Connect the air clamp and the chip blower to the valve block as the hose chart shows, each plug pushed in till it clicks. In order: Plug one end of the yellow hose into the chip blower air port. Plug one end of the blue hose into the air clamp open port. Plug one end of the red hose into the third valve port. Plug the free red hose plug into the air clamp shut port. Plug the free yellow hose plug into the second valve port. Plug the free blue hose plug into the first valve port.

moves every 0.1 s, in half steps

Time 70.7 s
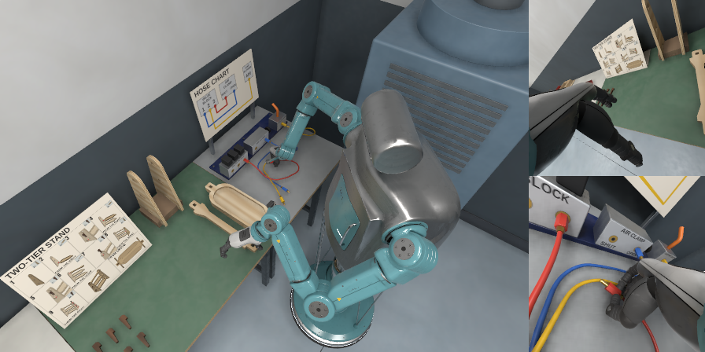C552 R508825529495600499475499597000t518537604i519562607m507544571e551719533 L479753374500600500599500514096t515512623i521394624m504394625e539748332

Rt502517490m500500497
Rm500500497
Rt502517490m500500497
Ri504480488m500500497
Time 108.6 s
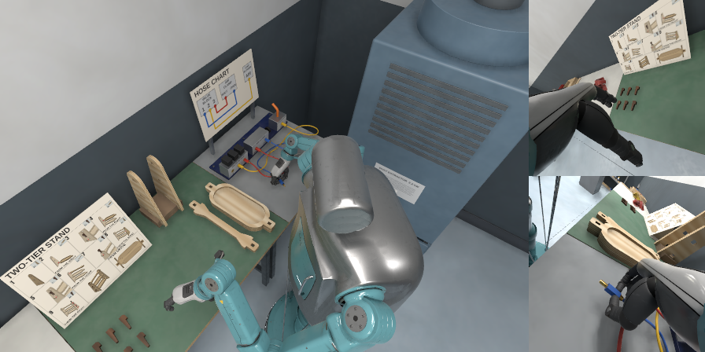C552 R514814491507600498417505445001t518535606i519558607m507545563e581741468 L443753332500600500599500515096t515512623i521394624m504394625e503748290

R456474514506554490500
R452476515506558489500
R452478515504558489500
R452476516501558487500
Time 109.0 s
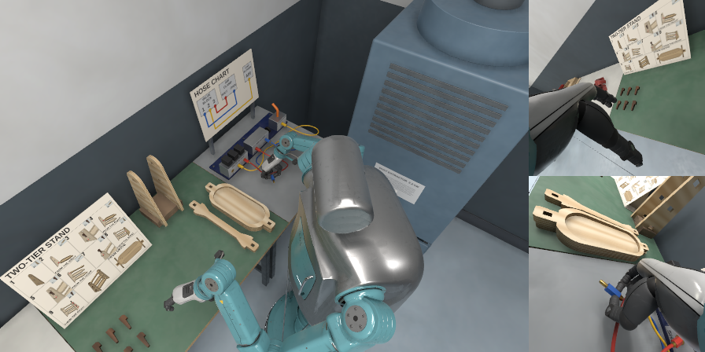C552 R504809494515599498403514481001t518535606i519557607m507545563e580741469 L443753332500600500599500515096t515512623i521394624m504394625e503748290

R452476516499560488500
R450476517499560488500
R452478516499558488500
R455478518497558488500
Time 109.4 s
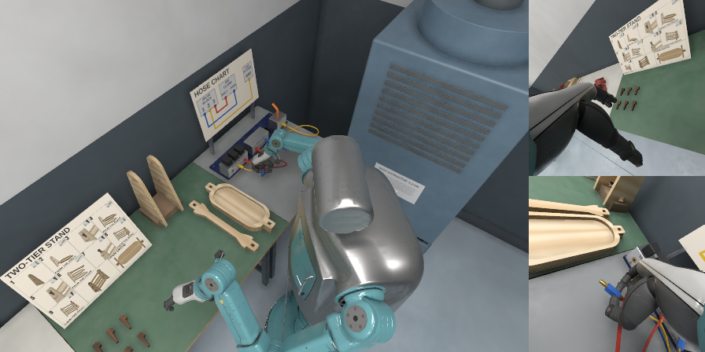C552 R495804497521597490405523522001t518535606i519557607m507545563e574744471 L443753332500600500599500515096t515512623i521394624m504394625e503748290

R458480515496560491500
R465484510499560494500
R474490504502558500500
R483496496505558505500
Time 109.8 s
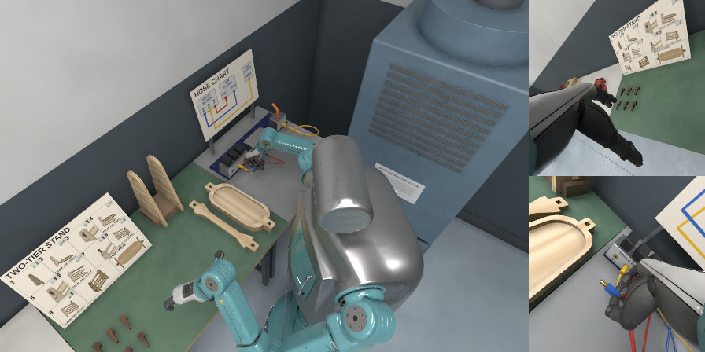C552 R487800499519596480424527559001t518535606i519557607m507545563e566749471 L442753332500600500599500515096t515512623i521394624m504394625e503748290

R491502488508558508500
R497506484512558510500
R498508482514556509500
R498508482514556507500
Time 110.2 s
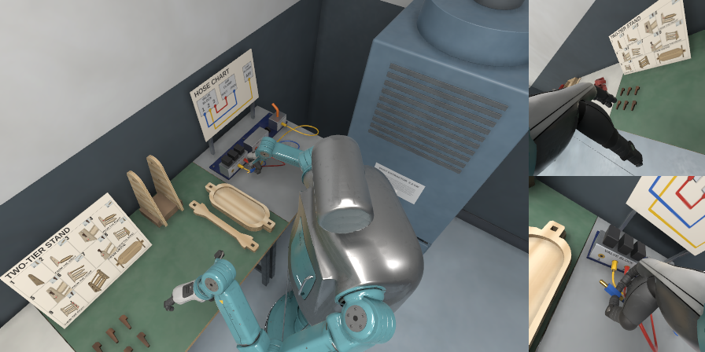C552 R486801496504598482453518587001t518535606i519557607m507545563e565757461 L443753332500600500599500515096t515512623i521394624m504394625e503748290

R498508482515558505500
R496508480517558502500
R496508480517558502500
R496508480516556501500e455530454
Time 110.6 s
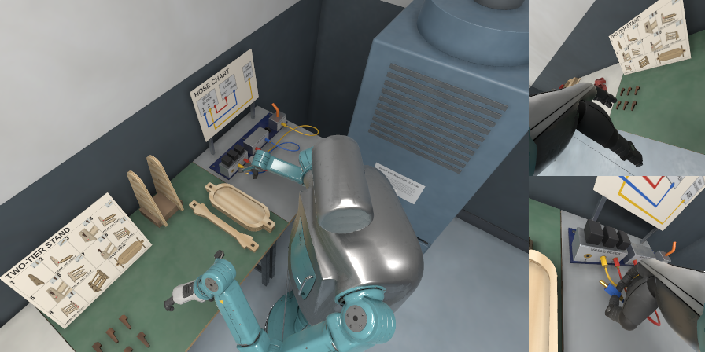C552 R485803493495600493492506600001t518535606i519557607m507545563e558766449 L442753332500600500599500515096t515512623i521394624m504394625e503748290

R496510480516556499500e455518479
R493512485516558497500e446514487
R490514492513558495500e430516480
R487518497511554495500e425516475
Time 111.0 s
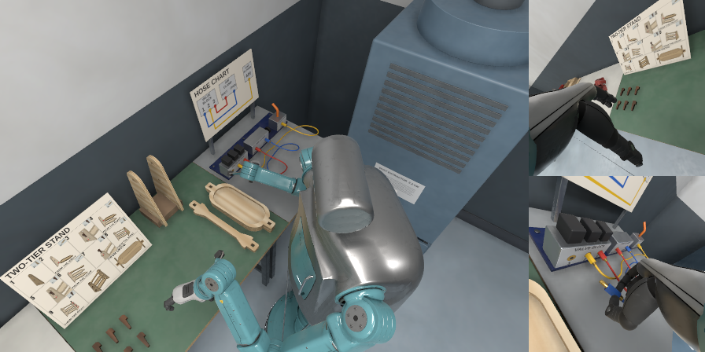C552 R483805490496600506533496594001t518535606i519557607m507545563e547769444 L443752332500600500599500515096t515512623i521394624m504394625e503748290

R486520501507548496500e428510481
R487518505503538497500e442504488
R491514506502526498500
R495510503500514498500
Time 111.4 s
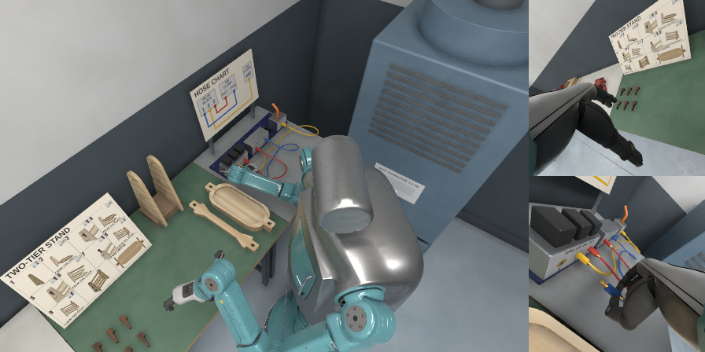C552 R481809491501599510558491581001t518535606i519557607m507545563e535771441 L442753332500600500599500515096t515512623i521394624m504394625e503748290

R498504500500506500500
hold
hold
hold
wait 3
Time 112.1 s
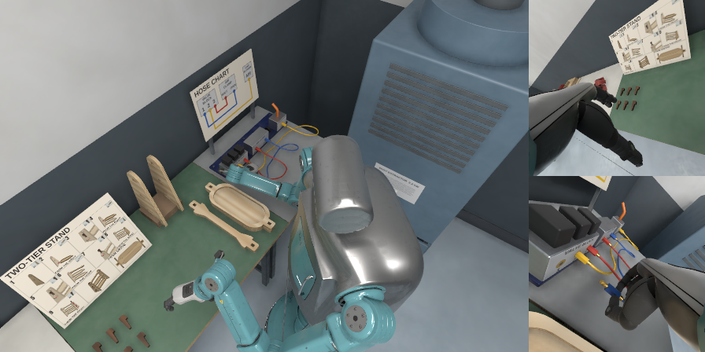C552 R481810491501599510560491580001t518535606i519557607m507545563e534771441 L443753332500600500599500515096t515512623i521394624m504394625e503748290

hold
hold
R493500506
R484502512500498500500
R470504523
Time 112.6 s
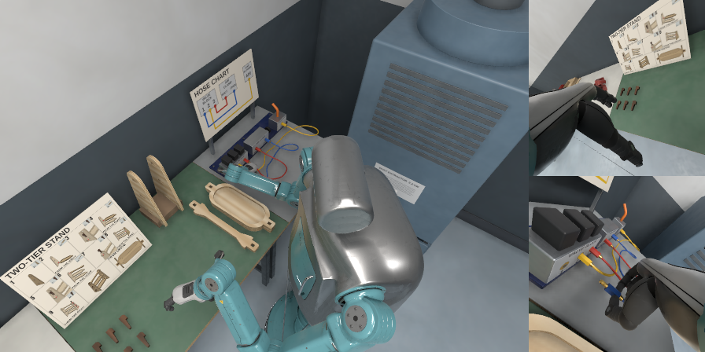C552 R479810493501600510559491580001t518535606i519557607m507545563e532770441 L443753332500600500599500515096t515512623i521394624m504394625e503748290

R459508529500496500500
R458516532
R459524529500498498500
R468526521
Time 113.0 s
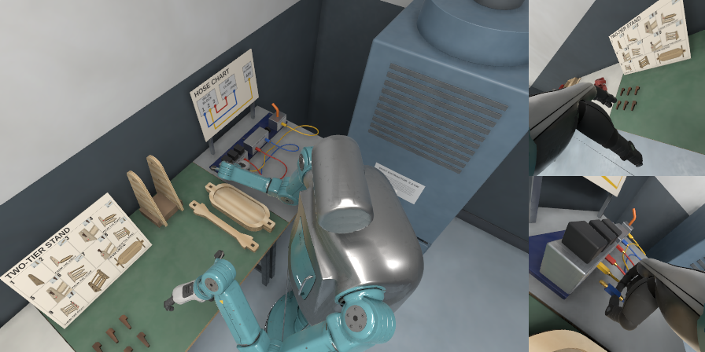C552 R470814499502600509558491581001t519535606i519557607m507545563e523768445 L443753332500600500599500515096t515512623i521394624m504394625e503748290

R477522517
R488512509
R493504506
R497500503
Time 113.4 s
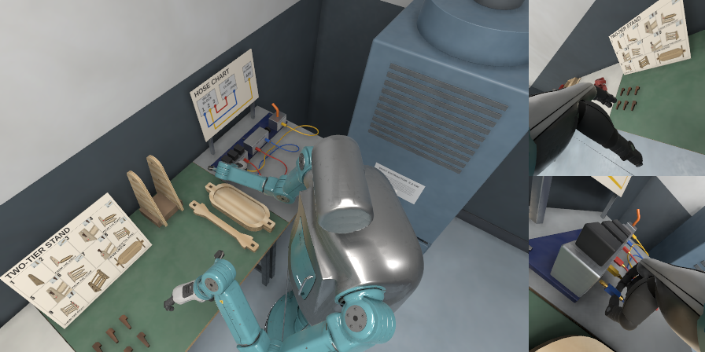C552 R468816501502600510558491581001t519535606i519557607m507545563e519767446 L443753332500600500599500515096t515512623i521394624m504394625e503748290

hold
hold
hold
R498500500
R495500503
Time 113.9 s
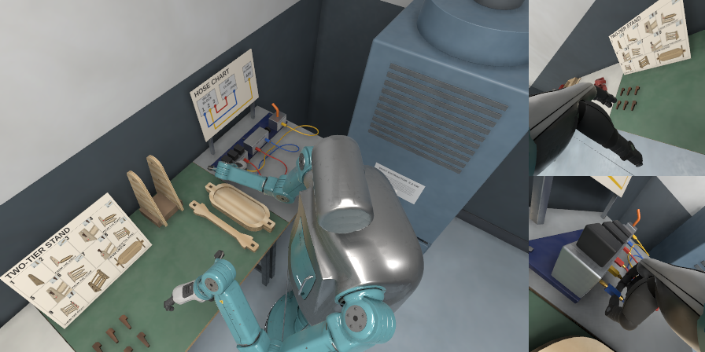C552 R467816501502600510558491581001t519535606i519557607m507545563e519767446 L443753332500600500599500515096t515512623i521394624m504394625e503748290

R493500506
R493500506
R495500503
R495498503
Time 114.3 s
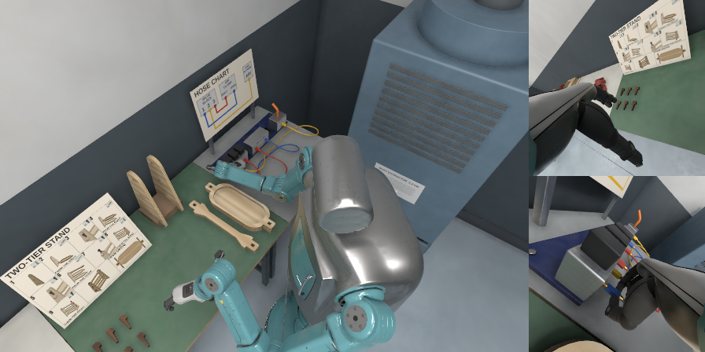C552 R466816502502600510558491581001t519535606i519557607m507545563e517766447 L443753332500600500599500515096t515512623i521394624m504394625e503748290

R495498503
R493500504
hold
hold
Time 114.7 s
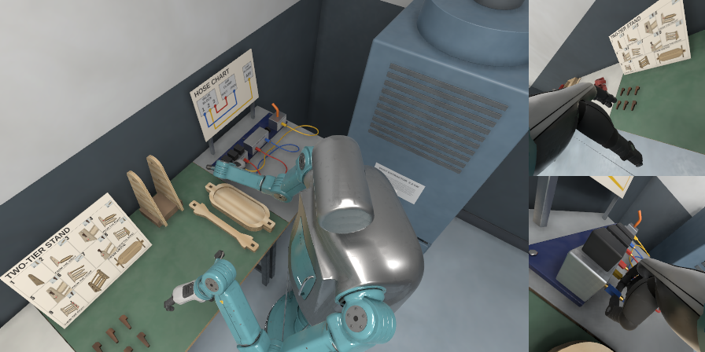C552 R466816502502600510558491581001t518535606i519557607m507545563e516766447 L443753332500600500599500515096t515512623i521394624m504394625e503748290

hold
R493498504
R489498506
R486498509
R483498508
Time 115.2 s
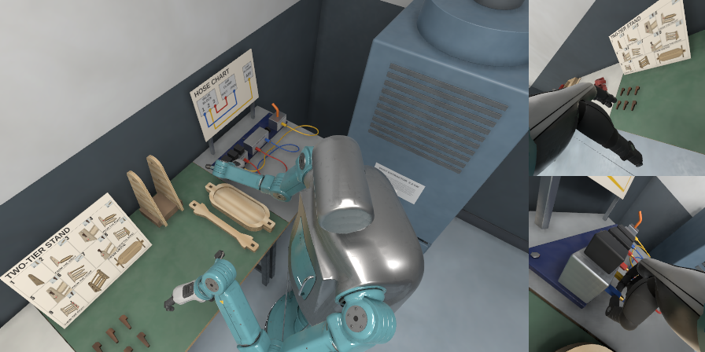C552 R465816503502600509558491581001t518535606i519557607m507545563e515765447 L443752332500600500599500515096t515512623i521394624m504394625e503748290

R483498508500498502500
R481498508
R480498511
R478498511
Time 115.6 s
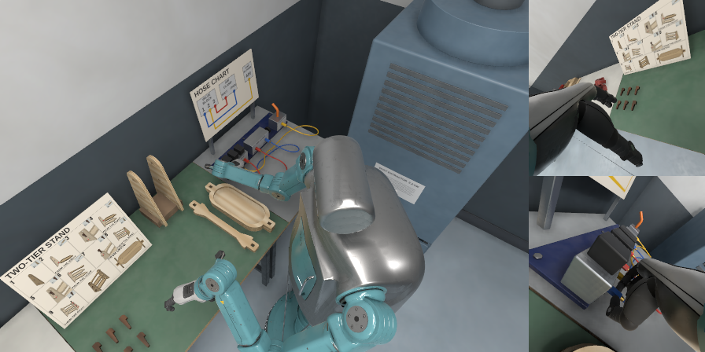C552 R464817504502600509558491581001t517535606i518558607m507545563e514764448 L443752332500600500599500515096t515512623i521394624m504394625e503748290

R477496509
R477496509
R481498506
R481496506
